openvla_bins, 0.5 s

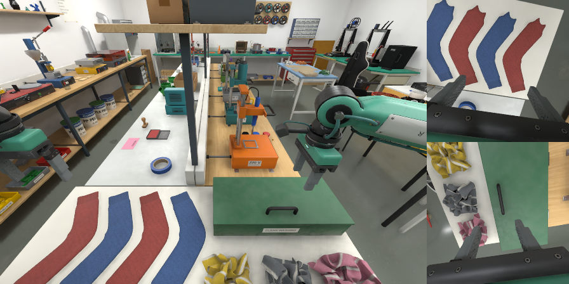R 252 96 458, 0 81 59, 0 -59 81, 60. L -420 82 398, 0 81 58, -100 0 0, 110. Base. Head 0 36. Camera 650, 0 -81 -59

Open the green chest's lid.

130 129 128 128 128 128 139 130 128 127 128 128 128 255 132 136 132 128 128
